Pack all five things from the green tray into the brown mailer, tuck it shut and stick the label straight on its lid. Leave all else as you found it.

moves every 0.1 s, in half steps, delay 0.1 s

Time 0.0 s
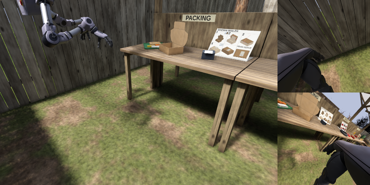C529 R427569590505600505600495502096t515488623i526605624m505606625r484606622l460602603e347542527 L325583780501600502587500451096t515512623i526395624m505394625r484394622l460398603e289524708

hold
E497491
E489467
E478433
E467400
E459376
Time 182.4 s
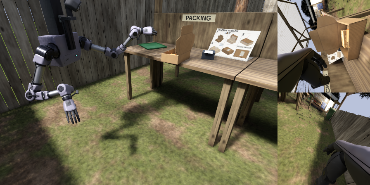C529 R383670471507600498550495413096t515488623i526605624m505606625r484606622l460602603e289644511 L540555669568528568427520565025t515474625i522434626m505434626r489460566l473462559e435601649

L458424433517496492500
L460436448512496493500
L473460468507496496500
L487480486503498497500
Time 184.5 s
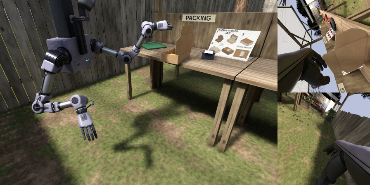C529 R428670426507600498551495414096t515488623i526605624m505606625r484606622l460602603e335644463 L573540614566517573425518564025t515474625i522434626m505434626r489460566l473462559e479598591

B523487501
B512493501
hold
hold
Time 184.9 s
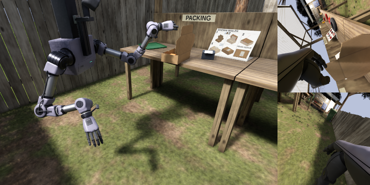C529 R435670419507600498551495414096t515488623i526605624m505606625r484606622l460602603e340644458 L580540608566517573425518564025t515474625i522434626m505434626r489460566l473462559e484598586

hold
hold
hold
hold
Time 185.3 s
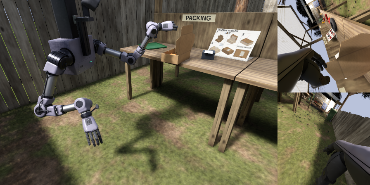C529 R434670420507600498551495414096t515488623i526605624m505606625r484606622l460602603e340644458 L579540608566517573425518564025t515474625i522434626m505434626r489460566l473462559e484598586

hold
hold
hold
hold
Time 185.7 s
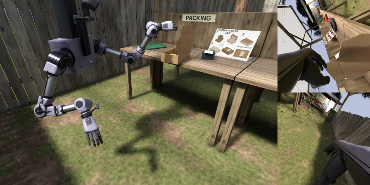C529 R434670420507600498551495414096t515488623i526605624m505606625r484606622l460602603e340644458 L579540608566517573425518564025t515474625i522434626m505434626r489460566l473462559e484598586

L520500481i500499500m500499500
L543500467
L557502469
L558504486
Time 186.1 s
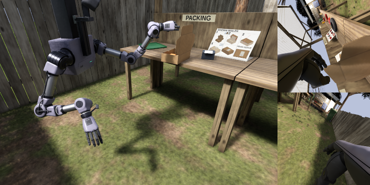C529 R434670420507600498551495414096t515488623i526605624m505606625r484606622l460602603e340644458 L585540604566517573425518564026t515473625i522433626m505433626r489460566l473462559e485593582

L552508513
L540508535
L534510541
L528508533
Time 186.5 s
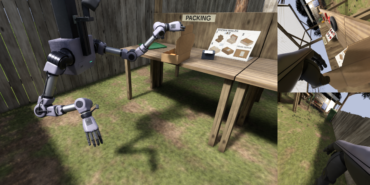C529 R434670420507600498551495414096t515488623i526605624m505606625r484606622l460602603e340644458 L596542607566517573425518563026t515473625i522433626m505433626r489460566l473462559e487588586

L517504520
hold
L500500500
hold
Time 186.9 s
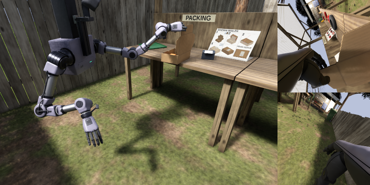C529 R434670420507600498551495414096t515488623i526605624m505606625r484606622l460602603e340644458 L599543611566517573425518564026t515473625i522433626m505433626r489460566l473462559e487586587

hold
hold
L500500500500498500500t500496500i500504500m500504500
Lt500494500i499506500m500506500
Li499506500m500506500
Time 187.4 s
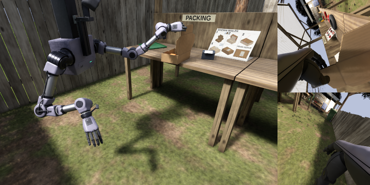C529 R434670420507600498551495414096t515488623i526605624m505606625r484606622l460602603e340644458 L599543611566517574424518563019t515470625i522436626m505436626r489460566l473462559e487586587

Lt500495500i499506500m500506500
Lt500495500i499506500m500506500
Lt500495500i499506500m500506500
Lt500495500i499507500m500506500
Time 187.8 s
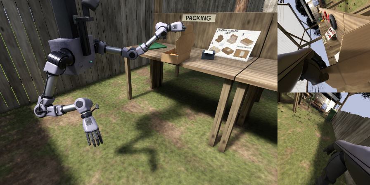C529 R434670420507600498551495414096t515488623i526605624m505606625r484606622l460602603e340644458 L599543611566517574425518563005t515464625i521443626m505444626r489460566l473462559e487586587

Lt500495500i499506500m500506500
L497500503497500495500t501498499i500503499m500502499
L491500508491500489500t502487495i500506497m500506496r500500499l500500499
L483502514483500480500t503475489i499511494m500511493r500500497l500500497
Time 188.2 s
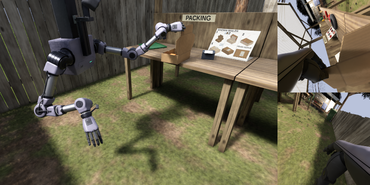C529 R434670420507600498551495414096t515488623i526605624m505606625r484606622l460602603e340644458 L598543611566517573425523562000t515463625i521450625m505446626r489460566l473462559e487588588

L475504520475500470500t504468484i499512493m500514491
L470508525469500462500t505469485r500500497l500500498
L470510525467500457500i499514494m500516492r500500497l500500498
L475514522467500457500i499514494m500518491l500500498
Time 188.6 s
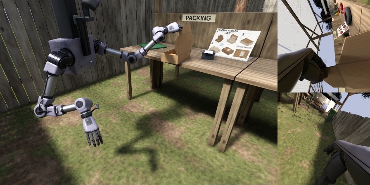C529 R434670420507600498551495414096t515488623i526605624m505606625r484606622l460602603e340644458 L592544616571515569436554554000t512460624i521450625m505445626r489460561l473462556e483601595

L481516515468500459500t507471486r500500497l500500498
L488520511467500461500
L494524507467500461500t509470486i499512494m500520489r500499497l500499498
L497530503467500463500
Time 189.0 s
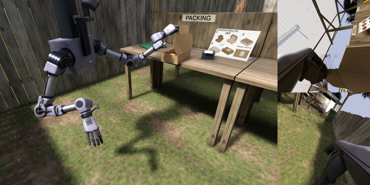C529 R435670420507600498551495414096t515488623i526605624m505606625r484606622l460602603e340644458 L589545619574509566456582538000t509459623i521452624m505443627r488460558l473462553e479609602

L499534504467500461500t512471486i499510495m500522487r500499498l500499498
L499540502466500461500
L502544501466500461500t511474487i499512494m500522489r500499499l500499499
L502548499464500460500
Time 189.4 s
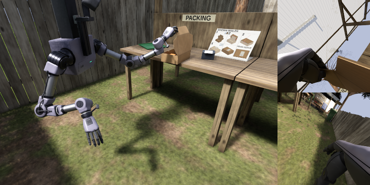C529 R435671421507600498551495414096t515488623i526605624m505606625r484606622l460602603e340644458 L588549620576503565483597515000t508456622i521449625m505441627r488458556l472461551e478611605

L503546497466500461500
L505540497466500461500i499517492m500519490r500499500l500499500
L505536497464500460500
L507534496466500461500
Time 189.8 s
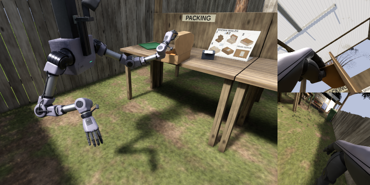C529 R434670420507600498551495414096t515488623i526605624m505606625r484606622l460602603e340644458 L588555619577497564513599489000t510456622i521446626m505443627r488457556l472460551e480609601

L510532495467498461500t508475487i498520491m500517491
L509530492470498466500
L508522494478500477500
L506516495488500490500
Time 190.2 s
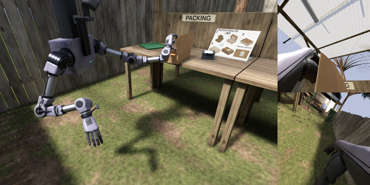C529 R435670420507600498551495414096t515488623i526605624m505606625r484606622l460602603e340644458 L590559618575490565537588470000t511457623i521446626m505444627r488457556l472460551e484598594

L500508500501498504500t506475487m500516492
L497500503511498520500
L494494505522498533500
L494488507530498540500
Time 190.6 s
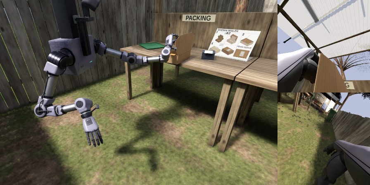C529 R434670420507600498551495414096t515488623i526605624m505606625r484606622l460602603e340644458 L589558619576493565528593476000t510457623i521446626m505444627r488457556l472460551e482603597

L494484505533500543500
L497486503529500537500
L499490502521500527500
L500494500514500517500t506473487m500514493
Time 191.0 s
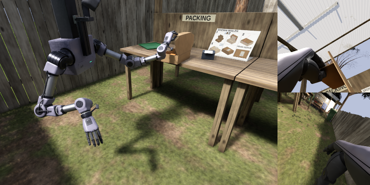C529 R434670420507600498551495414096t515488623i526605624m505606625r484606622l460602603e340644458 L588554619577499564504600496000t510457623i521447626m505445627r488457556l472460551e479610603

hold
hold
L500506500501498502500
hold
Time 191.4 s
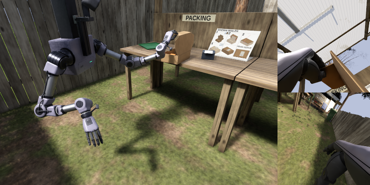C529 R434670420507600498551495414096t515488623i526605624m505606625r484606622l460602603e340644458 L588554619577499564502600499000t509457623i521447626m505445627r488457556l472460551e478611604

hold
L498500499500500500500
hold
L500502500
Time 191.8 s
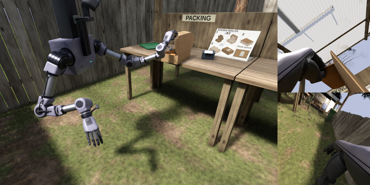C529 R434670420507600498551495414096t515488623i526605624m505606625r484606622l460602603e340644458 L588553619577499563502600500000t509457623i521447626m505444627r488457556l472460551e478611604

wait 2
Lt503486495i499510496m500507497
Lt500499500i500501500m500501500
Lt500501500i500499500m500499500
hold
Lt500501499i500500499m500500499
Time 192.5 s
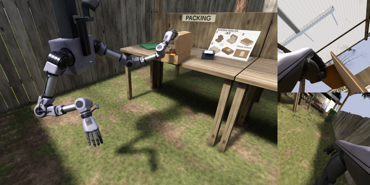C529 R434670420507600498551495414096t515488623i526605624m505606625r484606622l460602603e340644458 L588554619577499564502600500000t508459623i521445626m505442628r488457556l472460551e478611604

Lt500501500i500500499m500500499
Lt500505500i500496499m500496499
Lt503509501i501491499m500493498r500502504l500502504
Lt505512501i501487498m500490497r500503506l501503506
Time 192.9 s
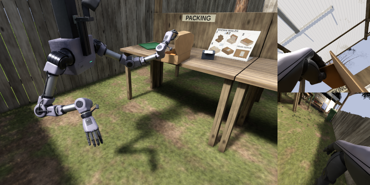C529 R434670420507600498551495414096t515488623i526605624m505606625r484606622l460602603e340644458 L588554619577499564502600500007t509462623i521441625m505438627r488457556l472460551e478611604

Lt505513501i501488499m500490497r500503507l501502506
Lt503508501i501494501m500492498r500501506l500501504
Li500499501m500496499
L488502490499500502500t501501500m500499500
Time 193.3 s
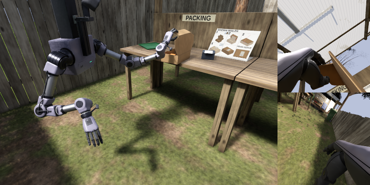C529 R434670420507600498551495414096t515488623i526605624m505606625r484606622l460602603e340644458 L588554619577499564501600500033t514475624i523429625m505426624r489460565l473463558e478611604

L470504473m500502500l500500501
L450504456499498502500i500501500m500503501
L438504449496496501500m500504501
L442508462486490504500m500505500
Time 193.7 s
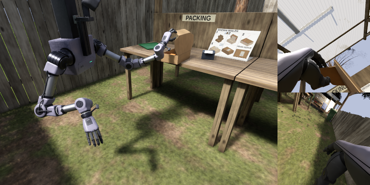C529 R434670420507600498551495414096t515488623i526605624m505606625r484606622l460602603e340644458 L581554613577501564500600499032t515476624i523430625m505427625r489460566l473463559e474618599

L459516492474482511500m500503500
L480526513465478521500
L497534518463478527500
L505542512464480531500
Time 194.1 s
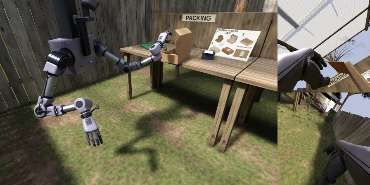C529 R434670420507600498551495414096t515488623i526605624m505606625r484606622l460602603e340644458 L573560612567522571490597479030t515476624i522431625m505430625r489460566l473463559e474618589

L506548502465484536500
L505550491464488537500
L504550480467492541500
L500550471469496543500
